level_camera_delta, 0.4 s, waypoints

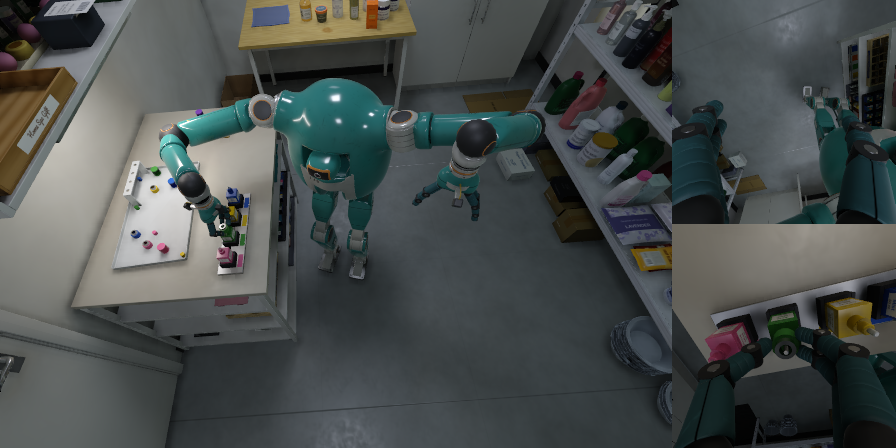R -438 911 555, 1 100 0, 12 0 99, 24, tips 0 -21 146, 12 20 146, -12 20 147. L 248 680 458, 0 100 0, -96 0 28, 126, tips 0 75 145, 12 -74 147, -12 -74 147. Base. Camera 1874, -4 85 52, 100 5 0

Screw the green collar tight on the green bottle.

R499501501501596500480t500529485i500479491m500477490 L500500500
